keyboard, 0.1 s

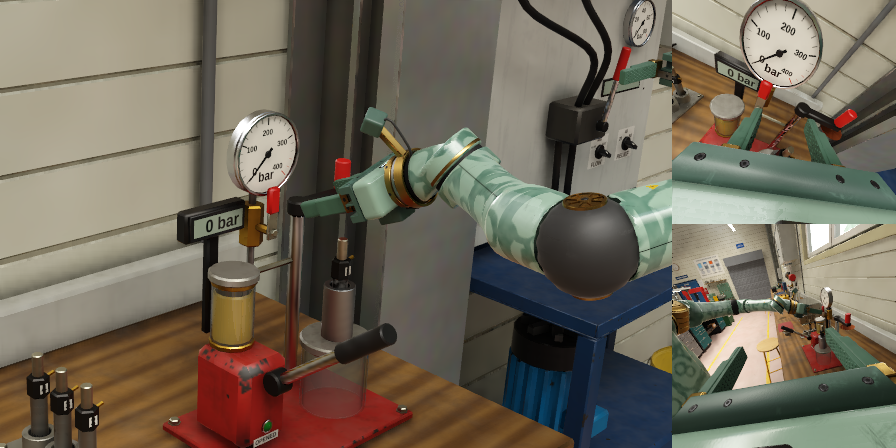R 473 322 1517, -76 7 -65, -65 -2 76, 110. L 18 451 1335, -70 41 59, 57 -18 80, 60. Camera 1634, 2 34 94, 100 -6 0

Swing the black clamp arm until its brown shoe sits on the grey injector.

L> d9 r5 w12 k2 q2 l3
